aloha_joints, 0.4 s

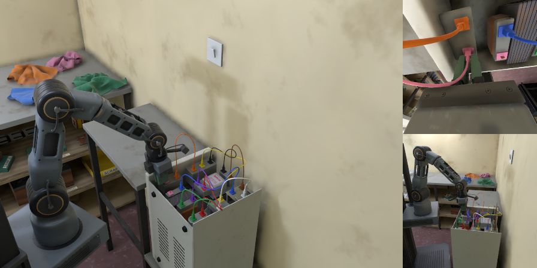R joints 29 8 124 2 43 -10, 386 -176 71, 9 -3 -100, -34 -94 -1, 9. Torso joints 444. Camera -425 -899 968, 69 47 -55, 57 -82 1
[0.506, 0.136, 2.161, 0.030, 0.750, -0.177, 0.10, 0.444]

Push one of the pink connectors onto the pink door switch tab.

[0.502, 0.167, 2.158, 0.026, 0.747, -0.170, 0.00, 0.443]
